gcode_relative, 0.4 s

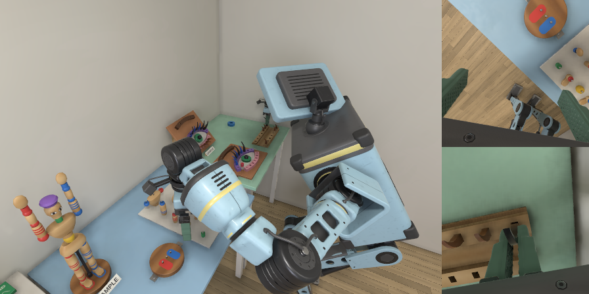R 361 -692 789, 0 -1 -100, -21 -98 0, 8. L 501 427 997, 1 0 -100, 34 -94 0, 110. Base. Camera 299 818 1492, 22 -82 -53, -97 -26 -1

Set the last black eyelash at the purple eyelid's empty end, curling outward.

T1 G91 G1 X11.0 Y51.4 Z45.6 A-0.1 B-0.3 C-5.2 S0.1
